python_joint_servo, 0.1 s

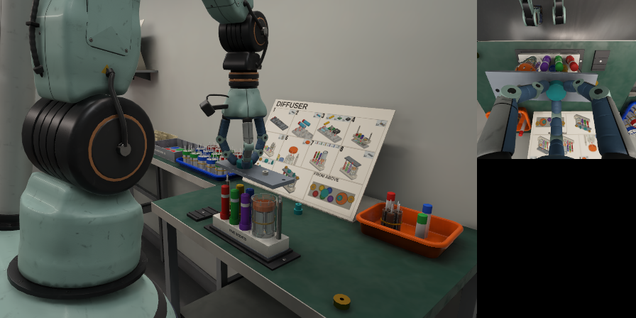R joints -14 -6 132 -3 45 -42, 290 75 179, 1 0 -100, 52 85 1, 28, tips 0 -22 146, 18 11 145, -20 12 145. Torso joints 232. Base. Camera -169 -441 360, 63 73 -25, 76 -65 0
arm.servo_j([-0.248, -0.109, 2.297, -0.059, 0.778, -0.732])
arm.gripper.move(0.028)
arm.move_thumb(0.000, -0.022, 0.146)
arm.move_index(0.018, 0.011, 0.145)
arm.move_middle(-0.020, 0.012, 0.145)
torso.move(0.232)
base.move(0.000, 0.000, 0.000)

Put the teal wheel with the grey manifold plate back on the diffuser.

arm.servo_j([-0.260, -0.088, 2.328, -0.059, 0.737, -0.724])
arm.gripper.move(0.013)
arm.move_thumb(0.000, -0.004, 0.137)
arm.move_index(-0.003, -0.002, 0.133)
arm.move_middle(0.001, -0.001, 0.134)
